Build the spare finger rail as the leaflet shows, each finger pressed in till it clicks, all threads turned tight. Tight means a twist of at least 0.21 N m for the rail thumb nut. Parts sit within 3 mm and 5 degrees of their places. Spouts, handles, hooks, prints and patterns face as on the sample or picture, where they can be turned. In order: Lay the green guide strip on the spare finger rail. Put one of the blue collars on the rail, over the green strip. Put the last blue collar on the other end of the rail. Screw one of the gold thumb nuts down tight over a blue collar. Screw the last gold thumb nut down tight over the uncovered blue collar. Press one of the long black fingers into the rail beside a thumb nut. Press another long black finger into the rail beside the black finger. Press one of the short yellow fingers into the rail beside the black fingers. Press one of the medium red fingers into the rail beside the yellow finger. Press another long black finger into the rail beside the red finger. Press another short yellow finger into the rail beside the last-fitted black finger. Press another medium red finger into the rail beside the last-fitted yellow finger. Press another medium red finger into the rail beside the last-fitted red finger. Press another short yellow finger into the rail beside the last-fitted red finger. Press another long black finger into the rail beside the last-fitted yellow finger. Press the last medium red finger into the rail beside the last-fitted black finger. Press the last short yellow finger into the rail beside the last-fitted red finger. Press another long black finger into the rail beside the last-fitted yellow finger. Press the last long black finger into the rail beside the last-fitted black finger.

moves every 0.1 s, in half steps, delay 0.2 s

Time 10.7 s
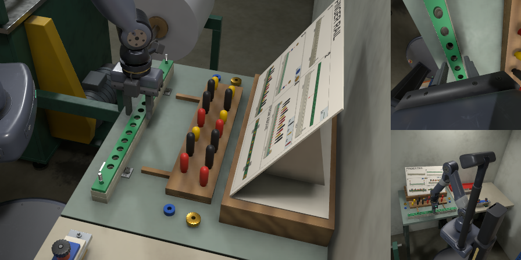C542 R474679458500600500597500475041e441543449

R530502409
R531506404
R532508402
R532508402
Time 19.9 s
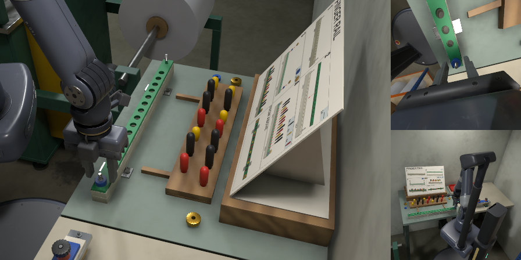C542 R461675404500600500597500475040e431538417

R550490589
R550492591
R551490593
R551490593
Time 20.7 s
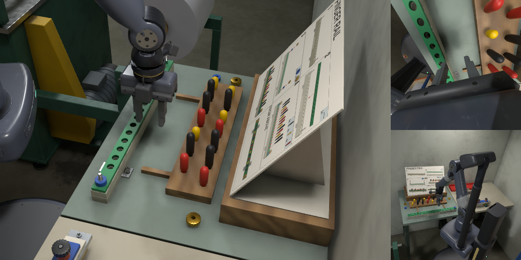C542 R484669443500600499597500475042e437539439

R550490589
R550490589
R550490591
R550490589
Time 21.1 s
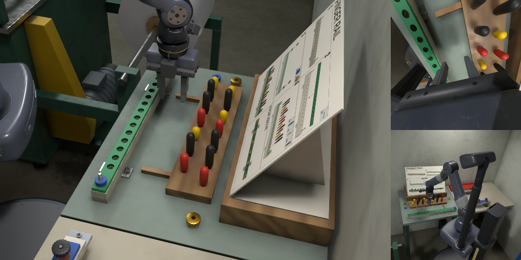C542 R496667463500600499597500475042e442544449

R550490589
R550490589
R548492589
R547494588
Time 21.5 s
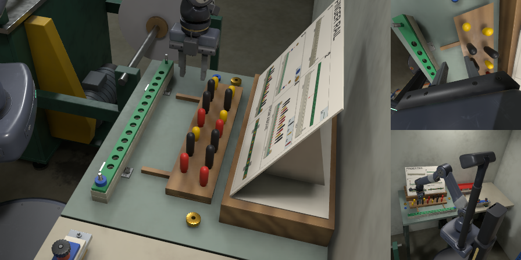C542 R508665483499600499597500475042e448550458

R549500585
R542522572
R533544560
R522560540
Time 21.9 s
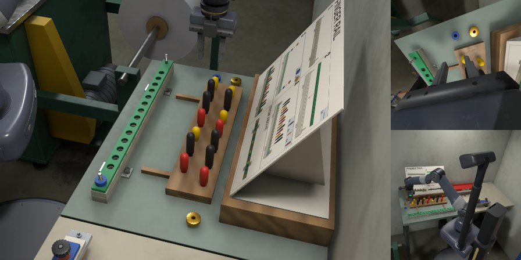C542 R519665502499600499597500475042e454561468

R511566522
R506558507
R502542501
R500520498
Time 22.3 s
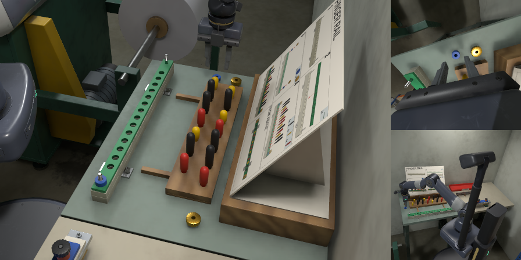C542 R524679510499600499597501475042e460575475

hold
hold
hold
hold
hold
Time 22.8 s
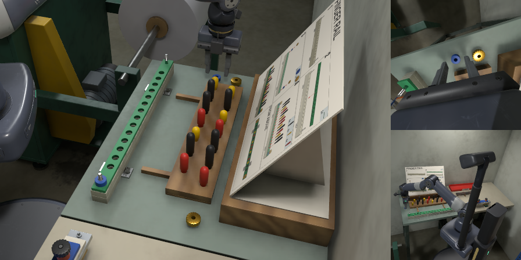C542 R524683510500600499597500475042e461579476

hold
R497496497
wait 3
R500510498
R502520500
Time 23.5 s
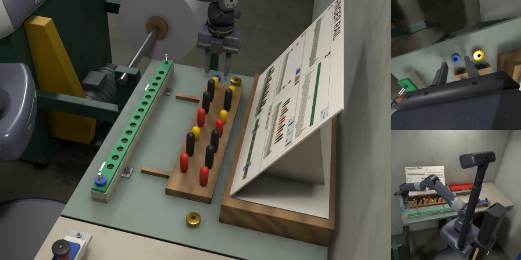C542 R524683510500600499597500475042e461578476

R502526500
R500524498
R498512499
R498502499
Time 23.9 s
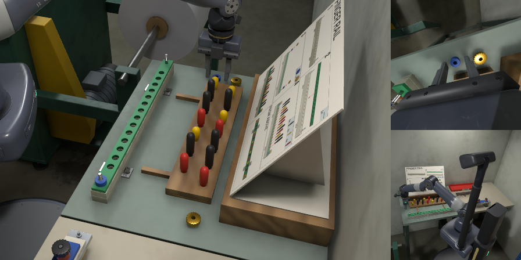C542 R524688510500600499597500475042e462581476

hold
R500498498502500500469
hold
hold
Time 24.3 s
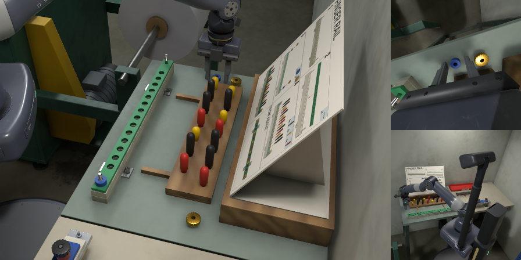C542 R524689510500600500597500475042e463582476

hold
hold
hold
hold
hold
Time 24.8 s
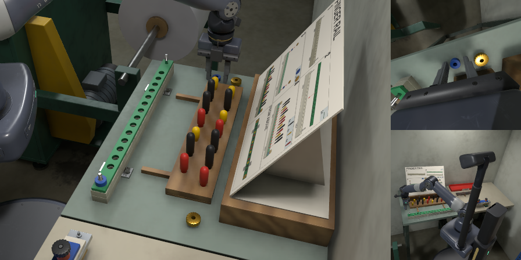C542 R524689510500600500597500475033e463582476

hold
hold
R498492499
R498480499
R487462499
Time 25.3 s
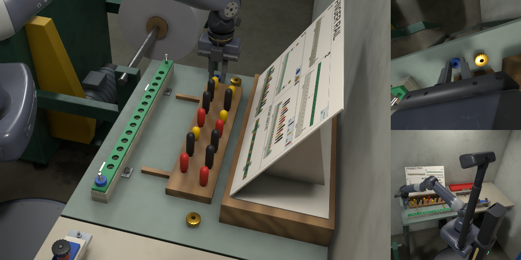C542 R524689510500600500597500475023e463582476

R469446499
R445444503
R425456505
R415466506
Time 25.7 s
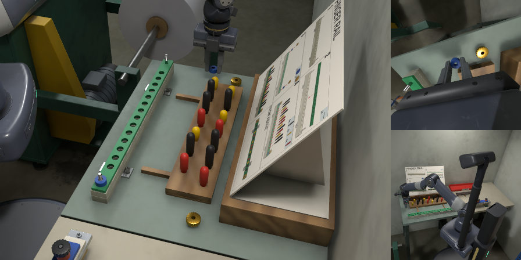C542 R520680510500600500597500475023e460575476

R413470504
R413472504
R415472506
R433480503
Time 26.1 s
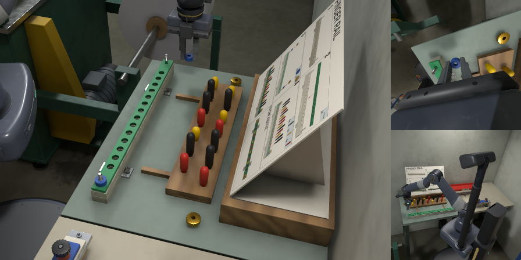C542 R502673512500600500597500475023e449561476

R457492502
R480500501
R491500498
hold
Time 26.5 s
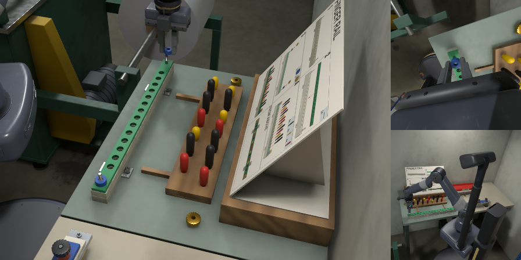C542 R489670514500600500597500475023e441553476

hold
hold
R499502496
R497508497
R497512497
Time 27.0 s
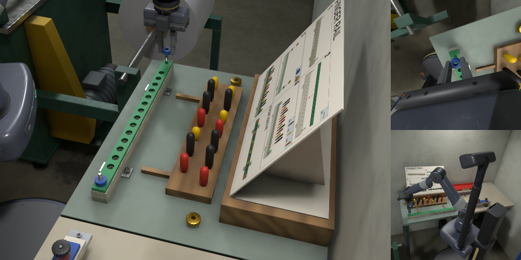C542 R489670514500600500597500475023e440552476

R499514496500500498500
R499516496499500494500
R498518499498500490500
R498520500498500492500
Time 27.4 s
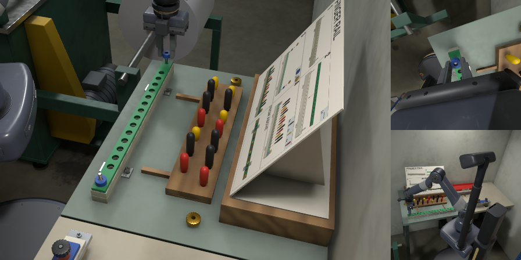C542 R488673513501600500597499475023e441553477

R498518499
R498510499
hold
hold
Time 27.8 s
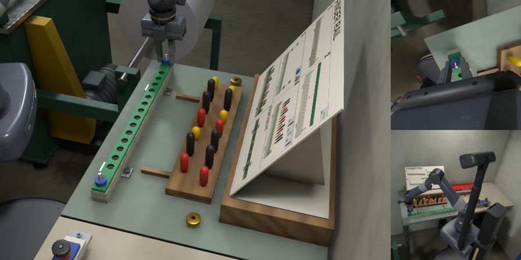C542 R488677513505600498597495475023e441555479

R500502498501500506500
R501506498502500510500
R501506498504500507500
R500502498502500501515
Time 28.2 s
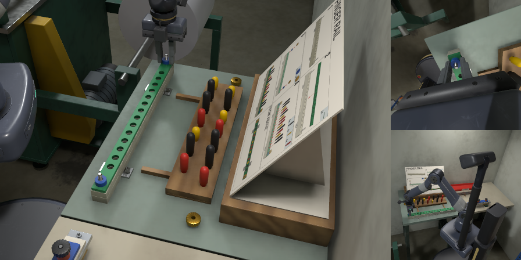C542 R488677513503600499597496475023e442556479

hold
R500500498500500500500
hold
R500496498
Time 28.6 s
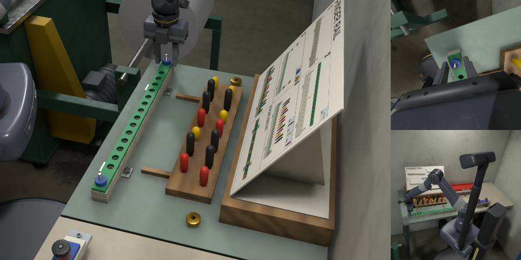C542 R488679513500600500597500475038e443557478

R500482498
R501466498500498500500
R519450493500490500500
R541448490500480500507
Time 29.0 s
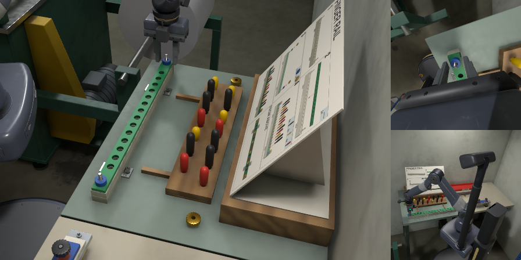C542 R489677513500600500597500475038e443556478

R561470490500472500500
R571500489500466500500
R577514488500464500500
R579516486500464498500
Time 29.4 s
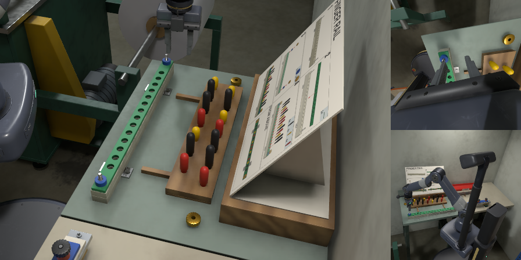C542 R499668512500600500600500492045e444555475

R579516486500464498500
R577514488500464500500
R575514488500464500500
R575516487500464498500
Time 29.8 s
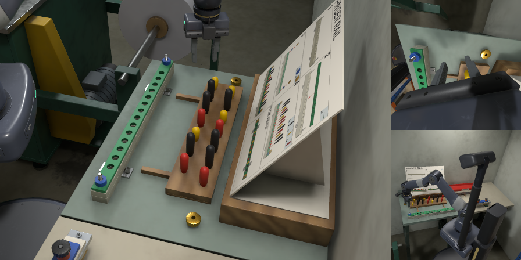C542 R516672509500600500598500520045e454565474

R575520487500464498500
R569524488500468500500
R545530491502478500500
R520530497501490498500
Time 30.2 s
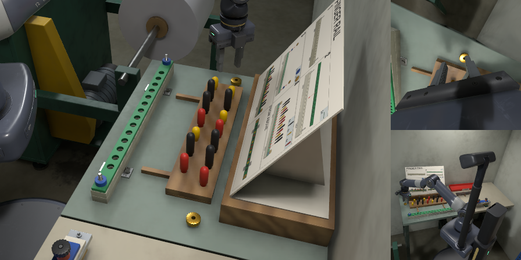C542 R531676506500600499590501543045e463579473

R506518499
hold
hold
hold
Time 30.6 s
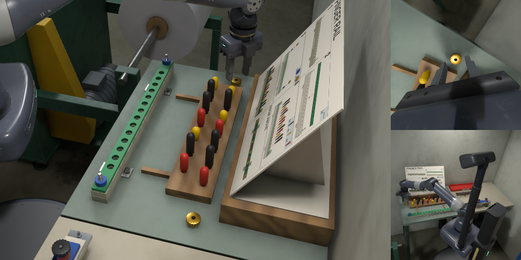C542 R538682505500600500585500552045e467589472

R500510498
R500522500
R500528500
R498526499
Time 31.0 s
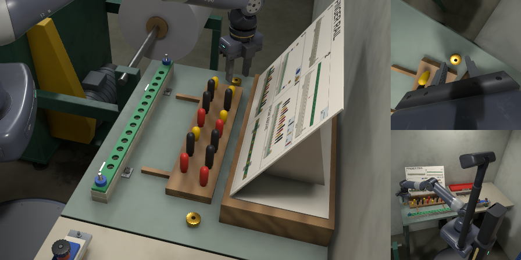C542 R538684505500600500585500552045e468590472

R498514499
R498504499
hold
R500498498500500500470
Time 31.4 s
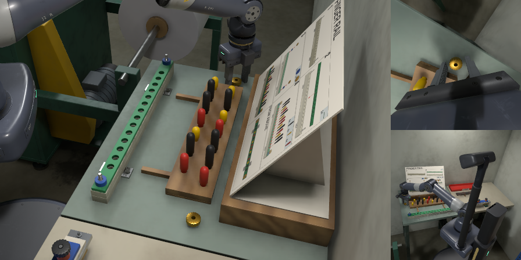C542 R538688506500600500585500552045e468593473

hold
hold
hold
hold
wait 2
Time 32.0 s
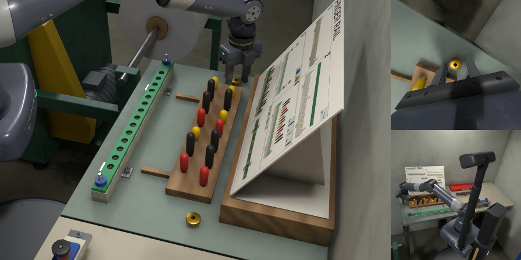C542 R538688505500600500585500552045e468593473

hold
hold
hold
R498496499
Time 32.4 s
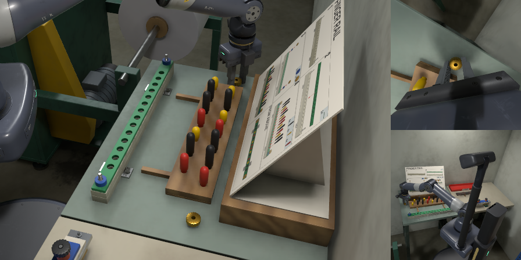C542 R538688505500600500585500552029e468593473

R498484499
R494468499500496500500
R476454502500488500500
R456448504500478500500
R442456505500470500500
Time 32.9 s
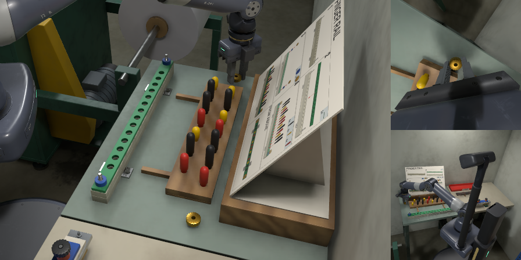C542 R537684506500600500584500554029e468591473

R436474507500466500500
R436482507500466500500
R436484507500466502500
R434484507500466502500
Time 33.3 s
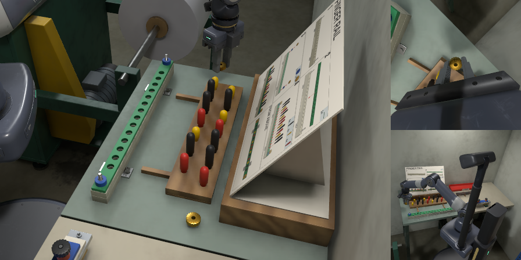C542 R524677508501600500570500572029e461575473

R436484507500468500500
R434482509500466500500
R436484507500466500500
R436484507500468500500
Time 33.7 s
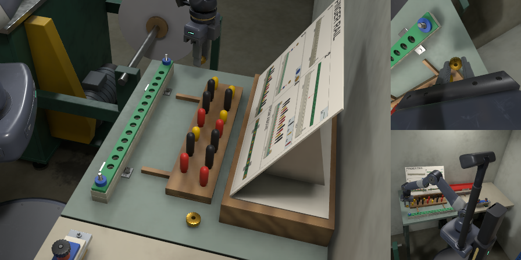C542 R510674510500600500549500587029e453565474

R436484507500468500500
R438484506498466500500
R444486505499470502500
R458492504500480502500
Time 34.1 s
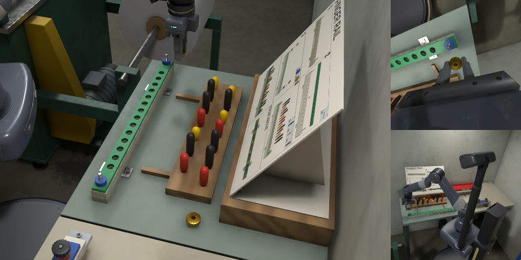C542 R496670512501600500525500597029e445556475

R474500502502486500500
R487502499
hold
hold
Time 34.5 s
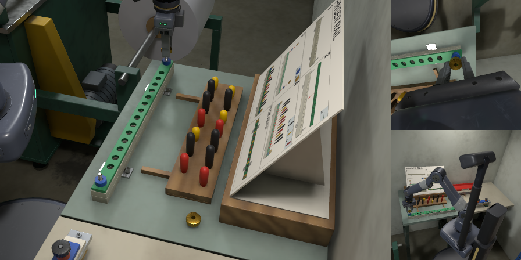C542 R489670513500600500510500599029e440552476

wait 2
R500502498
R500506500
R500508500
R500510498
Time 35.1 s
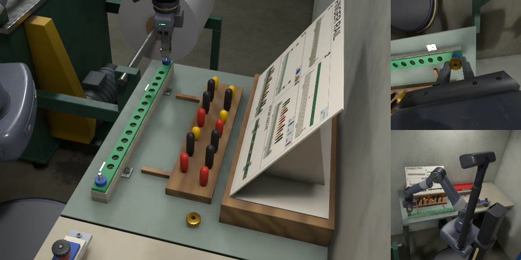C542 R488670513500600500511500599029e440552476

R497514497
R497516497500508500500
R500510498500544500500
R498504499500584500500
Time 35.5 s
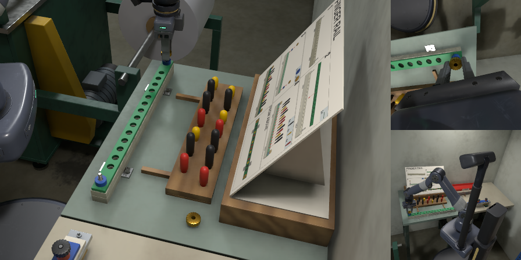C542 R489673514500600500511500599029e441554477

R498504499500604500500
R498504499502608501500
R498504499502606500500
R498504499502608500500
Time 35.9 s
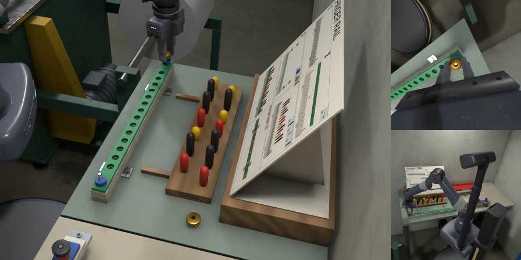C542 R489674513500600500560500580029e442554477

R498504500502608500500
R498504500502608500500
R500504500502608500500
R500504500502608500500
